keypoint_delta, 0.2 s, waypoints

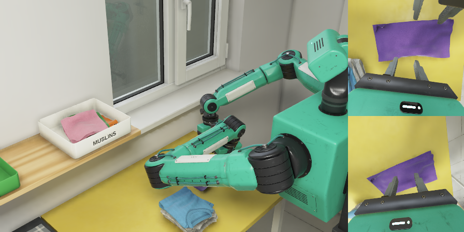R 164 1044 1565, 8 99 -12, 88 -1 47, 46. L 192 1048 1445, -16 97 16, 88 7 47, 45. Base. Camera 1907, 0 49 87, 100 0 0

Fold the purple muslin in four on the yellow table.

R487509496507499491501500502 L503507508497498504504501493 B500500500
